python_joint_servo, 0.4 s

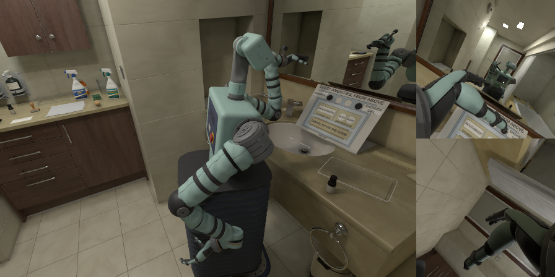R joints -51 12 -14 102 64 -143 153, -210 -231 187, -71 62 -34, -60 -78 -18, 81, tips 13 -10 103, 18 89 104, 3 90 105. L joints 61 17 30 136 58 -138 123, 495 312 800, 85 -47 -22, -50 -86 -11, 81, tips 13 10 103, 18 -89 104, 3 -89 105. Torso joints 238. Base. Camera -149 -774 1028, 8 86 -50, 99 -12 -6
right.servo_j([-0.898, 0.212, -0.241, 1.782, 1.122, -2.503, 2.669])
right.gripper.move(0.081)
right.move_thumb(0.013, -0.010, 0.103)
right.move_index(0.018, 0.089, 0.104)
right.move_middle(0.003, 0.090, 0.105)
left.servo_j([1.070, 0.288, 0.524, 2.375, 1.017, -2.404, 2.149])
left.gripper.move(0.081)
left.move_thumb(0.013, 0.010, 0.103)
left.move_index(0.018, -0.089, 0.104)
left.move_middle(0.003, -0.089, 0.105)
torso.move(0.238)
base.move(0.000, 0.000, 0.000)

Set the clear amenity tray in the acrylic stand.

right.servo_j([-0.897, 0.210, -0.240, 1.783, 1.123, -2.509, 2.673])
left.servo_j([1.066, 0.290, 0.527, 2.372, 1.016, -2.398, 2.145])
base.move(-0.023, -0.032, -0.161)
